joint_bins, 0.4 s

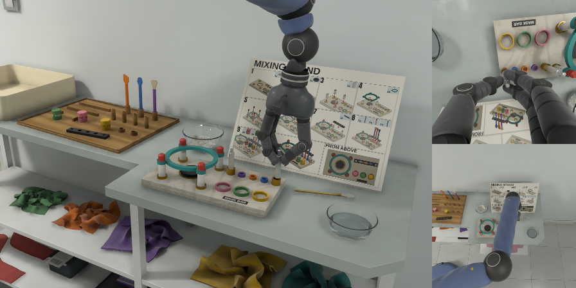R joints 105 49 -126 72 -70 20 9, 861 -568 100, -3 6 -100, -25 97 6, 0, tips 0 -12 176, 15 8 177, -15 8 177. Torso joints 742. Base. Camera 133 -1138 518, 62 68 -40, 75 -66 3

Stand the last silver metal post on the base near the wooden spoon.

124 128 128 127 131 127 128 0 128 128 128 128 128 128 128 128 128 128 128 128 128
